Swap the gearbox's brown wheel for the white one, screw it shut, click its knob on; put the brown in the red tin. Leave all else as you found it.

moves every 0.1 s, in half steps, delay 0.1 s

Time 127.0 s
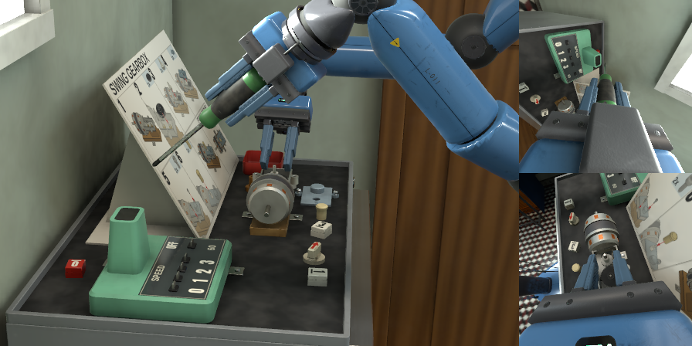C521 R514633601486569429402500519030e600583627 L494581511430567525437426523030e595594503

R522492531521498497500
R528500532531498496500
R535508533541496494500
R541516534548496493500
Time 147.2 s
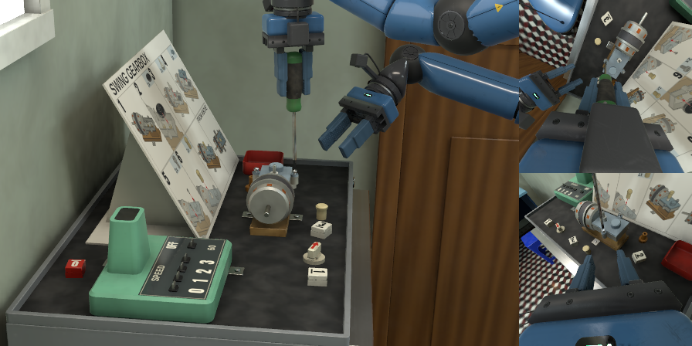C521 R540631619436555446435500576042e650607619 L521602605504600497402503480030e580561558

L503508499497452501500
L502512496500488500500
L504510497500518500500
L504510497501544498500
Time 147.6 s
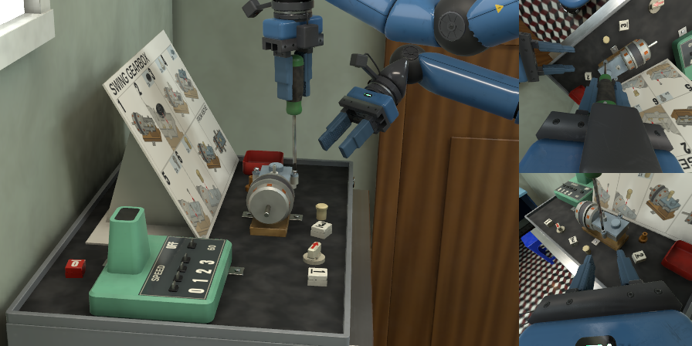C521 R540631619436555446435500576042e650607619 L521603605504600497423501436030e580562558

L503512499502574496500
L503512499503596495500
L503512499503610495500
L501512498504616493500
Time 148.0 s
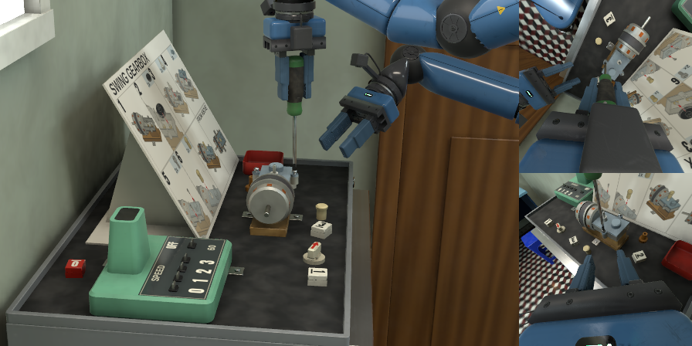C521 R540631618436554446435500576042e650607619 L521603605503600497402502482030e580562558

L501512498504616493500
L503512499504616493500
L503512499503618495500
L503512499503618495500
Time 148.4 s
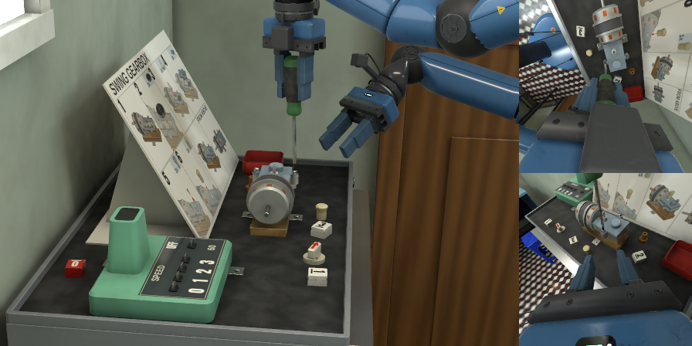C521 R540631618436554446435500576042e650607619 L521603605503600497417504556030e580562558

L503512499504618493500
L504512497504618493500
L504512497503618495500
L504512497503618495500
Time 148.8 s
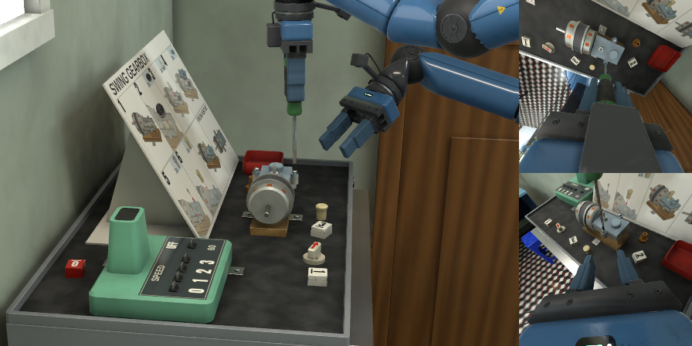C521 R540631618436554446435500576042e650607619 L522603605503600497503503600030e580562558

L504512497503616495500
L504512497504616493500
L503512499504618493500
L503512499501618494500
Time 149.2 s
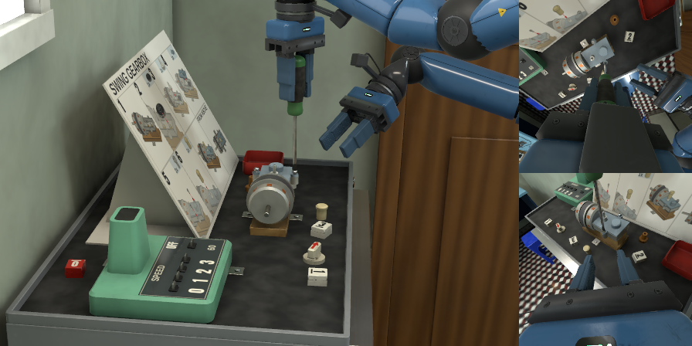C521 R540631618436554446435500576042e650607619 L522603605503600498572500569030e581563558

L504512497503618495500
L504512497504618493500
L504512497503618495500
L504512497503614495500
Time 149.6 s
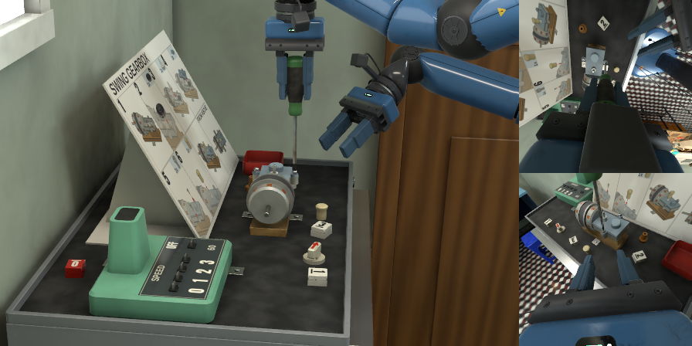C521 R540631619436554446435500576042e650607619 L522604605503600497597496476030e580563558

L501510498503602495500
L501508498501584494500
L501506498500550496500
L501506498
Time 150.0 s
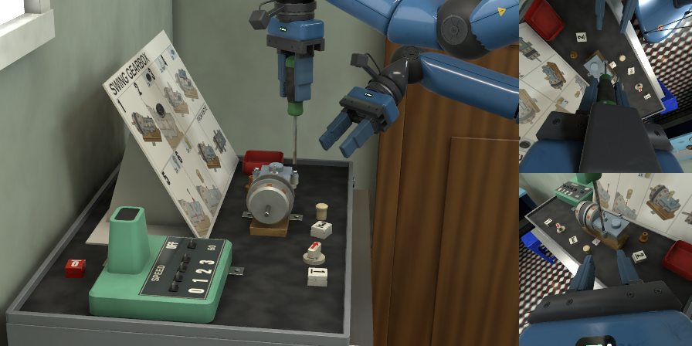C521 R540631618436555446435500576042e650607619 L522604605503600497554496416030e580562558

hold
hold
L500498500500498500500
L500490500498492499500
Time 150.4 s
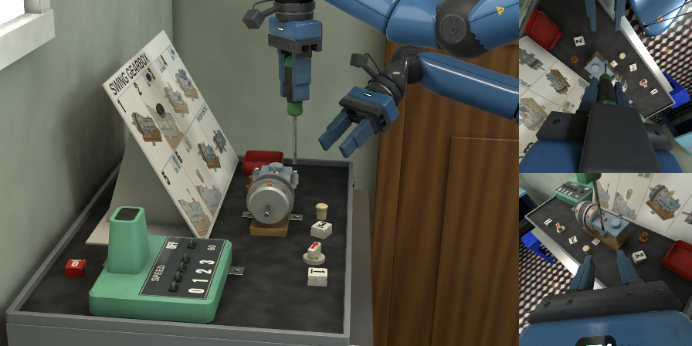C521 R540631619436555446435500576042e650607619 L522604605504600497548495412030e580562558

L499488502498478499500
L499494502500462500500
L500496500498434504500
L502496501495406504500
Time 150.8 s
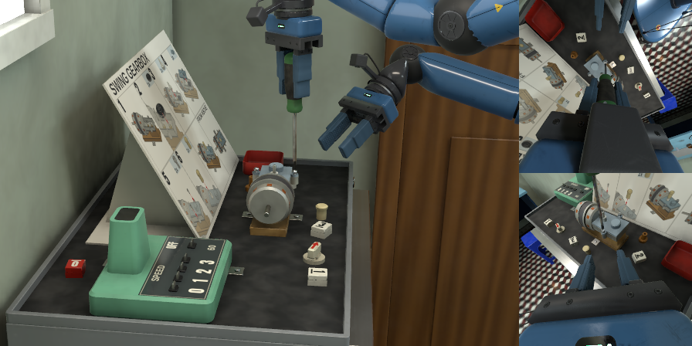C521 R540631619436555446435500576042e650607619 L521602605505600497562495422030e580561558

L502498501496392503500
L500500500496388503500
L500500500495386504500
L500498500495386504500
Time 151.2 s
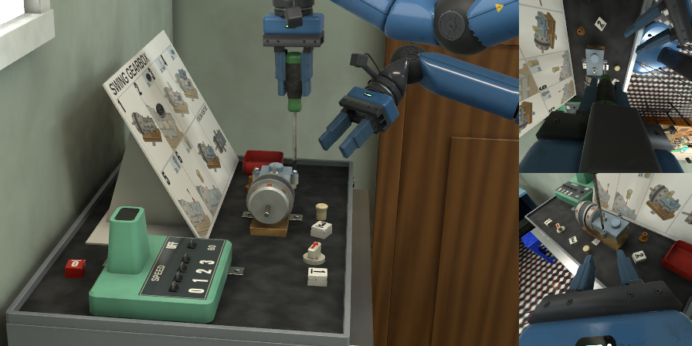C521 R540631619436555446435500576042e650607619 L521602605504600497599495490030e580561558

L500498500496386503500
L500498500496384503500
L500498500494384504500
L500500500494386504500
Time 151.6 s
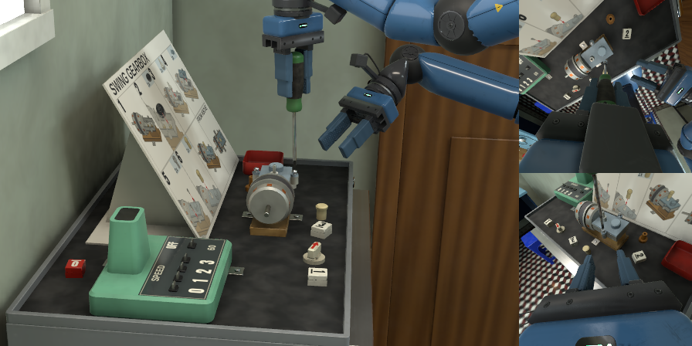C521 R540631619436555446435500576042e650607619 L521602606504600497571499571030e580561558

L500500500495386504500
L500500500495384504500
L500498500495384504500
L501498498495386504500
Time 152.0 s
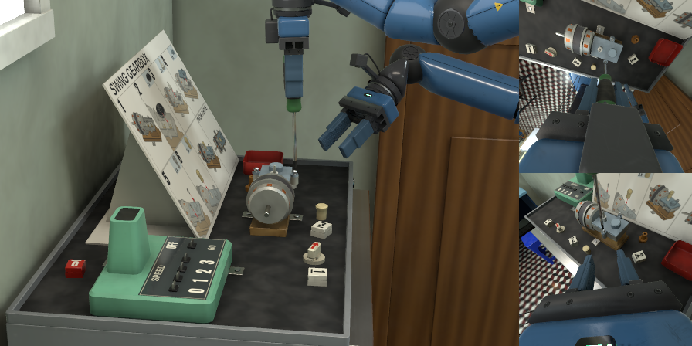C521 R540631619436555446435500576042e650607619 L521602606504600496489504599030e580561559

L501500498495386504500
L501500498495384504500
L501498498495384504500
L501498498495386504500
